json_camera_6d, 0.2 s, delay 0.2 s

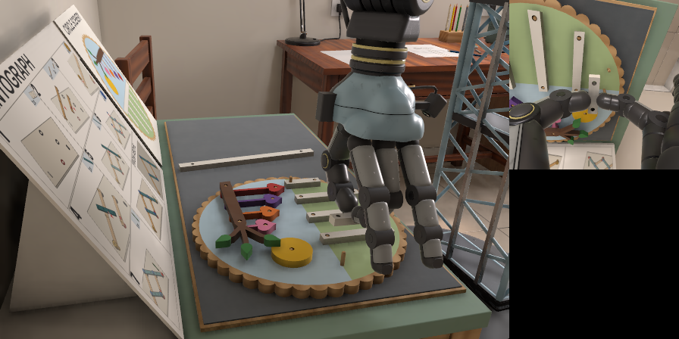R 123 56 577, -7 94 34, 31 34 -89, 6, tips 0 -16 158, 30 111 168, 0 13 160, -30 110 167. Camera 1123, 2 -91 -42
{"arm": {"position": [0.123, 0.056, 0.577], "rotation": [0.950, -0.041, 0.311, 0.306, 0.341, -0.889], "gripper": 0.006, "thumb": [0.000, -0.016, 0.158], "index": [0.030, 0.111, 0.168], "middle": [0.000, 0.013, 0.160], "ring": [-0.030, 0.110, 0.167]}}

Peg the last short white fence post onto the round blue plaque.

{"arm": {"position": [0.123, 0.084, 0.557], "rotation": [0.974, -0.065, 0.215, 0.224, 0.379, -0.898], "gripper": 0.000, "thumb": [0.000, -0.015, 0.157], "index": [0.030, 0.111, 0.168], "middle": [0.000, 0.010, 0.159], "ring": [-0.030, 0.110, 0.167]}}
